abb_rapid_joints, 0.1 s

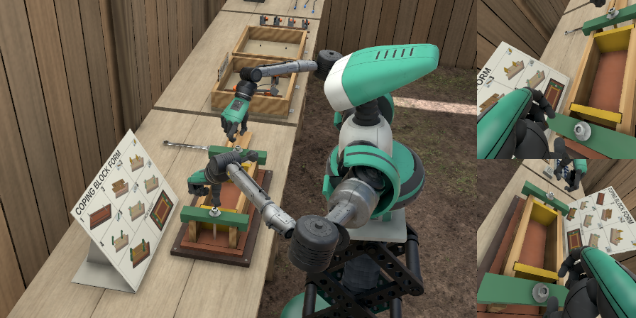R joints 101 70 -88 115 112 -62 -29, 442 -169 177, -1 1 -100, 33 94 1, 20, tips 17 23 107, 17 70 108, 7 44 72, -10 40 62, -21 39 57. L joints 120 74 -105 123 95 -56 6, 453 188 186, 0 1 -100, -73 68 1, 19, tips 16 -23 106, 17 -70 108, 6 -44 74, -10 -40 66, -21 -39 60. Torso joints 249. Base. Camera 156 1352 1148, 15 -81 -56, -98 -20 3
T_ROB_R: MoveAbsJ [101.4,70.1,-87.8,115.1,111.8,-61.7,-28.7], vmax, fine, tool0;
T_ROB_R: g_MoveTo 19.5;
T_ROB_R: Set_thumb [17.1,22.7,106.8];
T_ROB_R: Set_index [16.8,70.3,107.7];
T_ROB_R: Set_middle [6.5,44.1,71.9];
T_ROB_R: Set_ring [-10.0,40.3,62.0];
T_ROB_R: Set_little [-21.4,39.2,56.9];
T_ROB_L: MoveAbsJ [119.8,73.9,-105.1,122.6,95.2,-56.1,5.9], vmax, fine, tool0;
T_ROB_L: g_MoveTo 18.9;
T_ROB_L: Set_thumb [16.3,-22.9,106.2];
T_ROB_L: Set_index [16.8,-70.2,107.9];
T_ROB_L: Set_middle [6.2,-43.5,74.0];
T_ROB_L: Set_ring [-10.0,-40.3,66.0];
T_ROB_L: Set_little [-21.4,-39.1,59.7];
Set_torso [249.1];
Set_base [0.0,0.0,0.0];

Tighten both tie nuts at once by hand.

T_ROB_R: MoveAbsJ [101.7,69.4,-87.8,114.2,113.5,-63.1,-32.7], vmax, fine, tool0;
T_ROB_R: g_MoveTo 19.6;
T_ROB_R: Set_thumb [16.4,22.4,106.6];
T_ROB_R: Set_index [16.8,70.4,107.6];
T_ROB_R: Set_middle [6.5,43.4,73.9];
T_ROB_R: Set_ring [-10.0,40.3,63.5];
T_ROB_R: Set_little [-21.5,39.3,58.7];
T_ROB_L: MoveAbsJ [119.1,73.0,-105.0,123.6,94.8,-55.1,6.1], vmax, fine, tool0;
T_ROB_L: g_MoveTo 18.5;
T_ROB_L: Set_thumb [17.3,-22.9,106.2];
T_ROB_L: Set_index [16.9,-70.2,108.3];
T_ROB_L: Set_middle [6.2,-43.5,74.7];
T_ROB_L: Set_ring [-10.0,-40.3,66.6];
T_ROB_L: Set_little [-21.3,-38.9,60.2];
Set_torso [248.0];
Set_base [0.0,-0.1,0.0];
